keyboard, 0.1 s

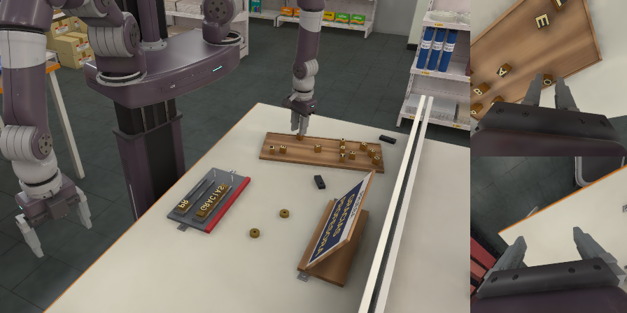R -360 577 568, 0 100 1, 69 -1 73, 94. L 210 698 1178, -1 100 0, -59 -1 81, 29. Base. Camera 751, -1 57 82, 100 2 0

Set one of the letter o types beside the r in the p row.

-
